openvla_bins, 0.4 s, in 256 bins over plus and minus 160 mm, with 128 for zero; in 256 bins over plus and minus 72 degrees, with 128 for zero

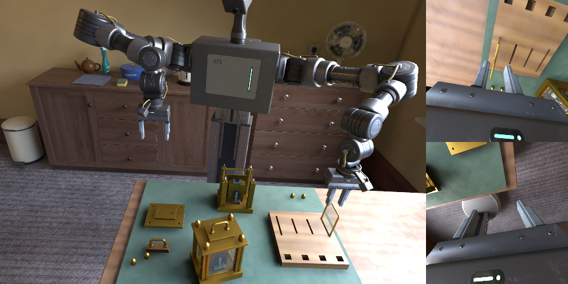R -220 -23 1065, -7 86 50, -100 -6 -4, 80. L 404 198 937, -8 86 50, -100 -6 -5, 31. Base. Camera 765, 7 -86 -50

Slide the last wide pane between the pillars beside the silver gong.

128 128 128 128 128 128 186 127 138 134 128 128 128 72 128 128 128
